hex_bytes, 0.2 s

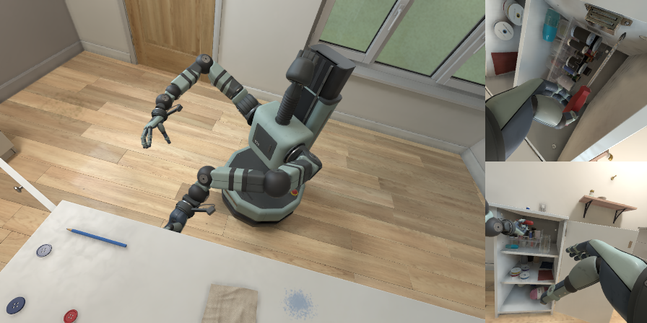R -226 699 606, 37 60 -71, -60 -43 -67, 81, tips 13 -10 103, 18 89 104, 3 90 105, -11 90 102. L -129 641 196, -46 -57 -68, 21 -81 55, 17, tips 11 -24 104, 21 -53 105, 5 -54 105, -8 -32 49. Camera 1333, 13 78 62, 99 -17 0

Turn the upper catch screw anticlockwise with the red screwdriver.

8008008008008008000008008008008008008008008008008008008008068057F86D17D684CFAC800800800800800800800800800800800800
